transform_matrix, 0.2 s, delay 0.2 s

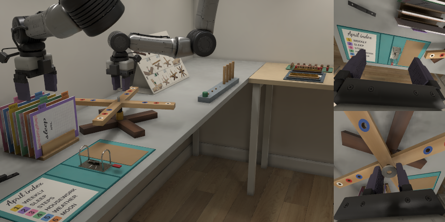R 322 32 151, 0 0 -100, -100 1 0, 31. L 330 448 239, 0 0 -100, 0 -100 0, 94. Base. Camera -456 1215 518, 42 -85 -32, -90 -44 -2
right matrix: -0.011 -1.000 -0.004 0.322 -1.000 0.011 -0.001 0.032 0.001 0.004 -1.000 0.151; gripper: 0.031
left matrix: 1.000 0.000 0.000 0.330 0.000 -1.000 0.002 0.448 0.000 -0.002 -1.000 0.239; gripper: 0.094
base: 0.000 0.000 0.000

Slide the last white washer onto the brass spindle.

right matrix: -0.007 -1.000 -0.002 0.329 -1.000 0.007 -0.002 0.048 0.002 0.002 -1.000 0.132; gripper: 0.000
left matrix: 1.000 0.000 0.000 0.330 0.000 -1.000 0.000 0.448 0.000 0.000 -1.000 0.239
